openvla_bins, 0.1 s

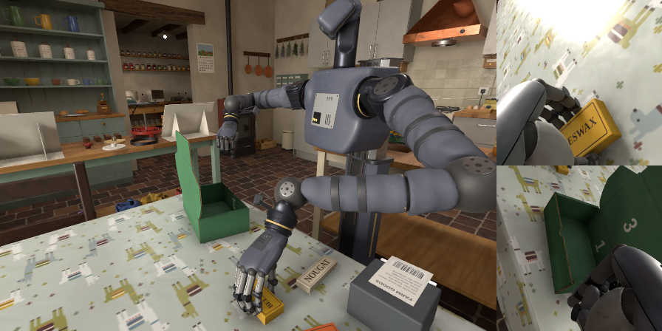R -65 -38 1000, 1 95 30, -18 30 -94, 0, tips 21 44 80, 18 47 124, 6 43 75, -10 40 66, -22 39 60. L 25 270 522, 13 98 14, 82 -19 54, 46, tips 16 -19 124, 21 -80 125, 4 -81 125, -13 -80 122, -27 -79 109. Base. Camera 433, -1 -95 -30

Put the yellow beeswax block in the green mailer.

128 128 128 128 128 128 0 128 128 128 128 128 128 128 128 128 128 128 128 128 128 128 128 128 128 128 128 128 84 128 127 129 128 128 128 128 128 128 128 128 128 128 128 128 128 128 128
